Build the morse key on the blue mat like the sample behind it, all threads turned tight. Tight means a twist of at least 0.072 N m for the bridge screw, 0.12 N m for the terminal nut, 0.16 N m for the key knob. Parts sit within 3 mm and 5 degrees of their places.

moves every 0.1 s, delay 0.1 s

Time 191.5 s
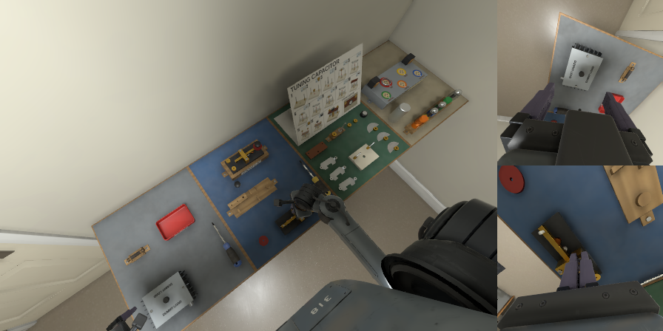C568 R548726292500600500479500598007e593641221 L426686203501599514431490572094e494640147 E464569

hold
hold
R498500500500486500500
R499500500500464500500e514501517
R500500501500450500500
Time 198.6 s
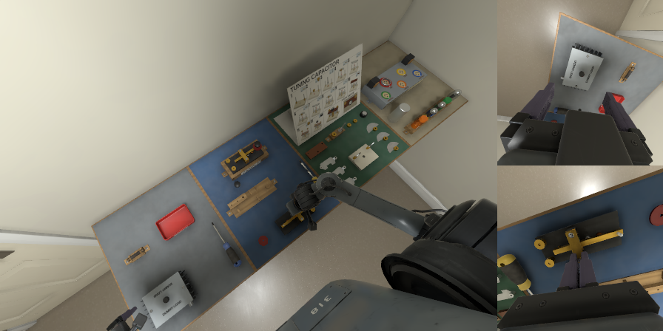C568 R548726292500600500408500461007e615635259 L426686203501599514431490572094e494640147 E464569

R499499500501555500500
R499499500501555500500
R499499500500554500500
R499499500500554500500
R500499500500555500500
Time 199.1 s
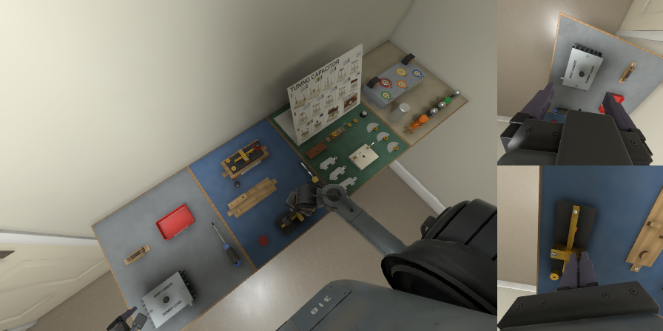C568 R548726292500600500420500560007e604640235 L426686203501599514431490572094e494640147 E464569

R500499500500555500500e476502472
R500499500500542500500
R500499500500520500500
hold
hold
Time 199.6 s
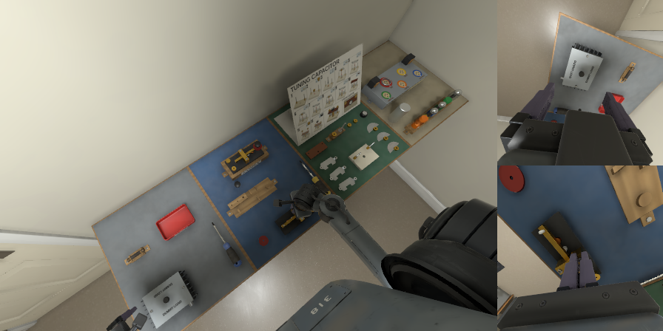C568 R548726292500600500479500598007e595641222 L426686203500599514431490572094e494640147 E464569

R500499500500499500510
R500499500500499500507
hold
hold
R499499500500495500500
R498500500500476500500
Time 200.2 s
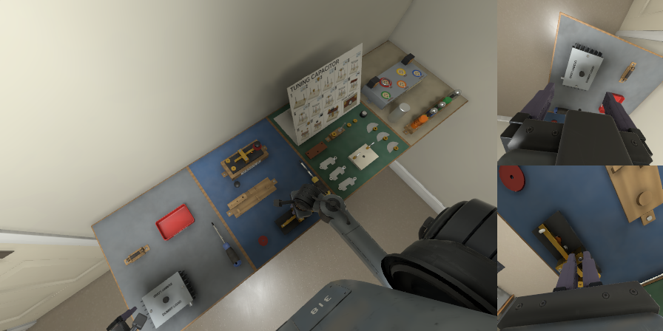C568 R548726292500600500478500597014e595641222 L426686203501599514431490572094e494640147 E464569

R499500501500456500500e516501521
R500500501500447500500
R500500501499445501500e521499532
R499500500499445501500
R500500500500446500500
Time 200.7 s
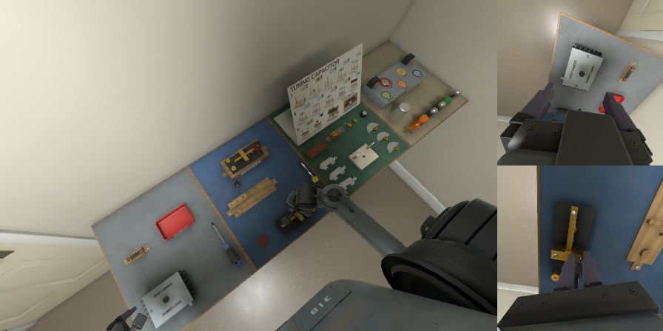C568 R548726292500600500411500546014e604640234 L426686202501599514431490572094e494640147 E464569

R500500500500446500500
R500500500499446500500
R500500500499446500500
R500500500499446500500
R500500500500446500500
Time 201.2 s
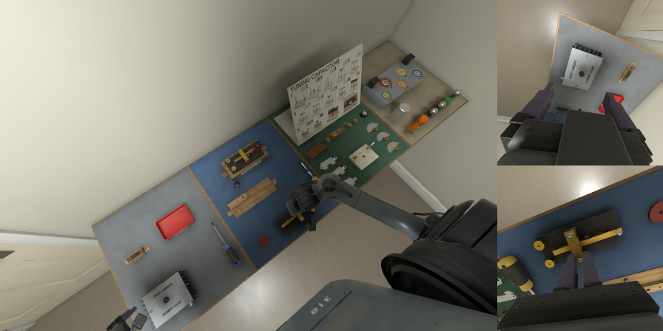C568 R548726292500600500416500446014e615635257 L426686203501599514431490572094e494640147 E464569

R500500500500446500500
R500500500499446500500
R499500500499446500500
R500500500500445501500
R500500500500445501500
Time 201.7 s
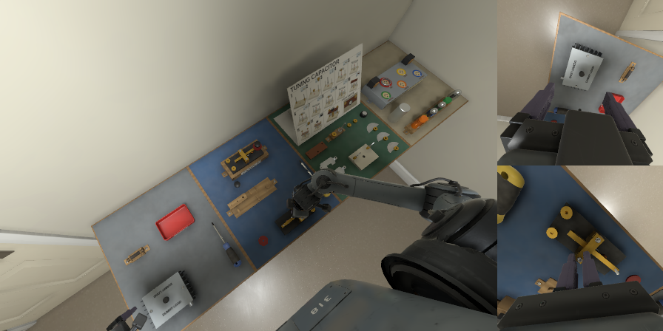C568 R547726292500600500505500400014e618628277 L426686203501599514431490572094e494640147 E464569

R500499500500446500500
R499499500500446500500
R500500500499446500500
R500500500499445500500
R500500500500445500500
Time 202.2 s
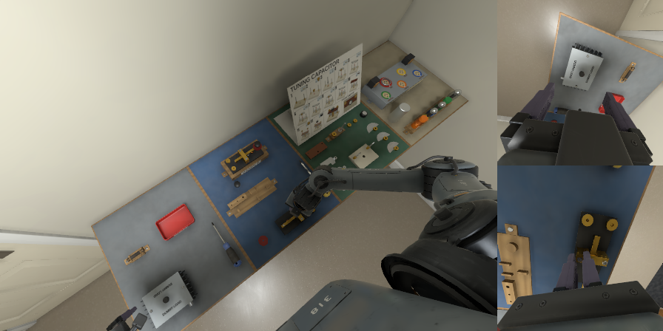C568 R548726292500600500589500454014e617622290 L426686203501599514431490572094e494640147 E464569

R500500500500446500500
R500500500500446500500
R499500500500446501500
R500500500500445500500
R501500500500445500500
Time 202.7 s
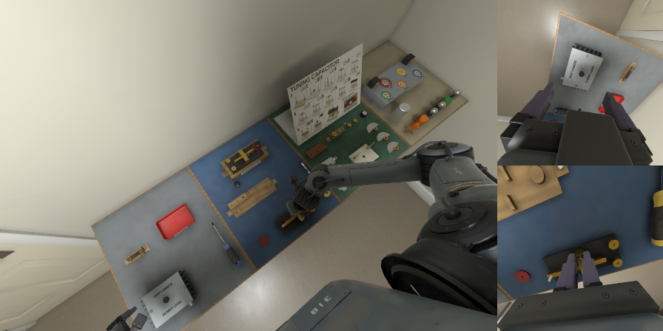C568 R548726292500600500585500553014e614618298 L426686203501599514431490572094e494640147 E464569

R500500500499445500500
R500500500499445500500
R500500500500446500500
R500500500500446500500
R500500500500445500500
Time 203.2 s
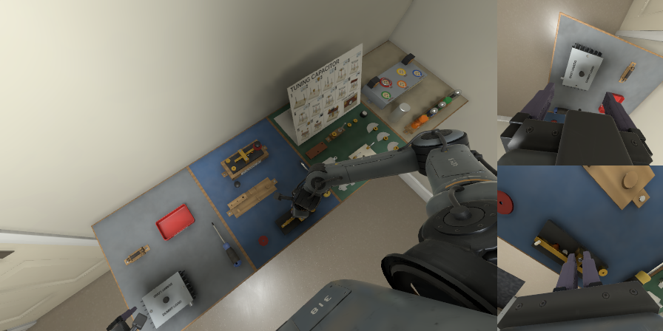C568 R548726292500600500496500600014e611614304 L426686203501599514431490572094e494640147 E464569

R500500501500449500500
R500499500499469500500
R500500500499489500500
hold
hold
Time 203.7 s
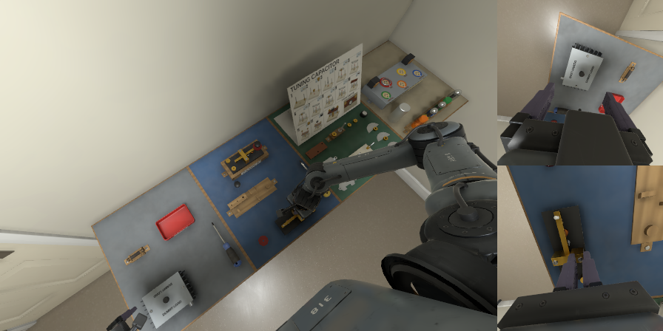C568 R548726292501600500440501580014e609612307 L426686203501599514431490572094e494640147 E464569

R499499500500501500485
hold
R500500500
hold
hold
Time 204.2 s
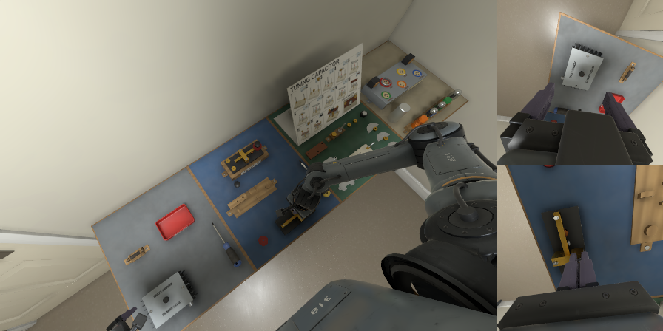C568 R548726292501600500441501580008e609612307 L426686203501599514431490572094e494640147 E464569

hold
R500501500500504500500
R500501500500523500500
R500501500500544500500
R500501500501553500500
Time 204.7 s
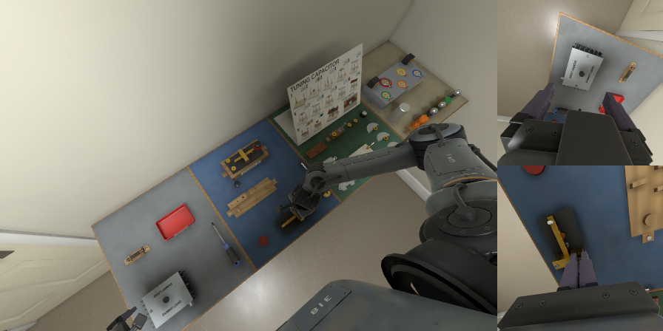C568 R547726292500600499462501592007e609613307 L426686203501599514431490572094e494640147 E464569

R500501500501555500500
R500501499500555500500
R500501499500556500500
R500501499500556500500
R500501499500555500500
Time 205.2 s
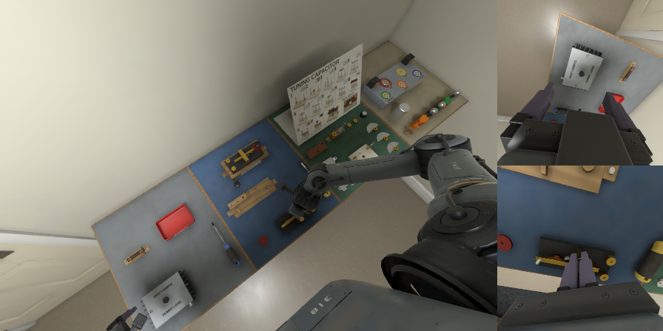C568 R548726292500600500560500580007e613616301 L426686203501599514431490572094e494640147 E464569

R500501499500555500500
R500501499500555500500
R500501499500555500500
R500501499500555500500
R500501499500555500500
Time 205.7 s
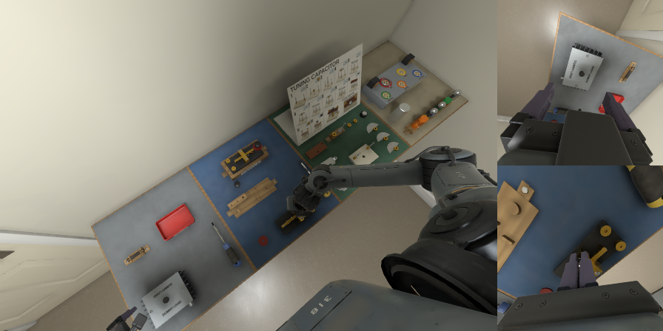C568 R548726292500600500599500487007e616619295 L426686203501599514431490572094e494640147 E464569

R500500499500555500500
R499500499500554500500e504511479
R499500499499554500500
R499500499499555500500
R499500499500555500500
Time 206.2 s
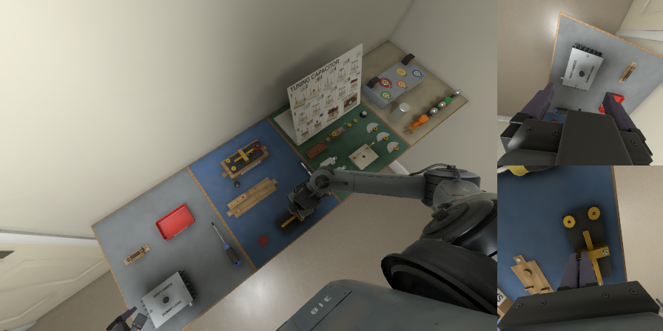C568 R548726292500600500538500408007e618624285 L426686203501599514431490572094e494640147 E464569

R499500499500554500500
R499500499500554500500
R499500499500554500500
R499500500500555500500
R499500500500555500500
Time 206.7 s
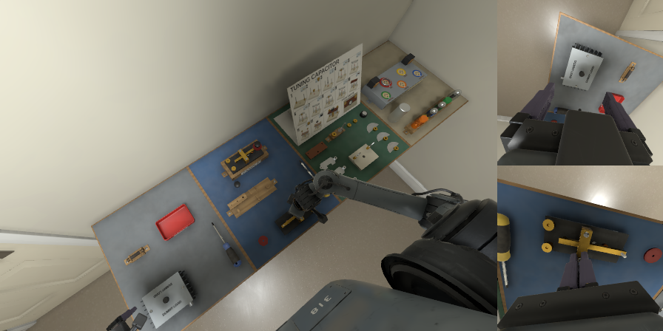C568 R548726292500600500440500420007e618631270 L426686203501599514431490572094e494640147 E464569

R499500500500555500500
R499500500500554500500
R499500500501554500500
R499500500501555500500
R499500500500555500500
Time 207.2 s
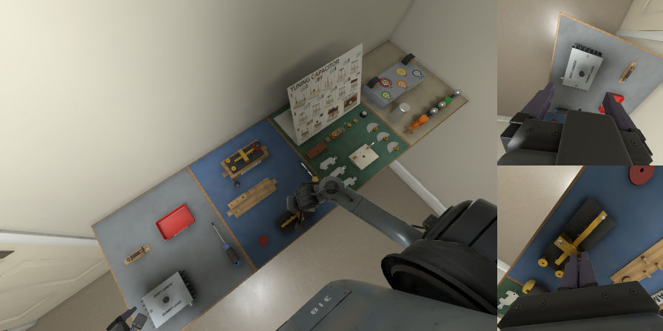C568 R548726292500600500401500512007e611638248 L426686203501599514431490572094e494640147 E464569

R499500500500554500500
R500500500500554500500
R500500500500555500500e476502469
R500500500500551500500
R500500500500531500500
